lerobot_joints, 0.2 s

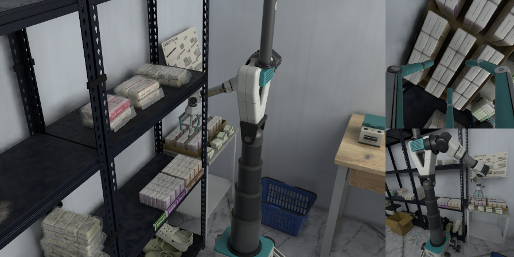R joints 35 46 -59 74 55 -62 -156, 577 -419 767, 14 0 -99, -99 -2 -14, 88, tips 0 -51 200, 44 25 199, -44 25 199. Torso joints 533. Base. Camera -553 1658 2117, 41 -77 -49, -88 -47 0
{"j1.pos": 35.0, "j2.pos": 46.3, "j3.pos": -59.0, "j4.pos": 74.3, "j5.pos": 54.8, "j6.pos": -61.8, "j7.pos": -156.0, "grip.pos": 51, "thumb_x.pos": 0.0, "thumb_y.pos": -51.1, "thumb_z.pos": 199.7, "index_x.pos": 43.7, "index_y.pos": 24.9, "index_z.pos": 199.1, "middle_x.pos": -43.5, "middle_y.pos": 25.4, "middle_z.pos": 199.3, "t1.pos": 532.8, "forward.pos": 0.0, "left.pos": 0.0, "turn_left.pos": 0.0}

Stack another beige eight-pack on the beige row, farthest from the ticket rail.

{"j1.pos": 34.9, "j2.pos": 44.8, "j3.pos": -59.4, "j4.pos": 71.4, "j5.pos": 54.6, "j6.pos": -60.2, "j7.pos": -157.0, "grip.pos": 51, "thumb_x.pos": 0.0, "thumb_y.pos": -50.9, "thumb_z.pos": 199.7, "index_x.pos": 44.0, "index_y.pos": 24.9, "index_z.pos": 199.1, "middle_x.pos": -43.8, "middle_y.pos": 25.6, "middle_z.pos": 199.3, "t1.pos": 532.8, "forward.pos": -0.1, "left.pos": 0.0, "turn_left.pos": 0.0}
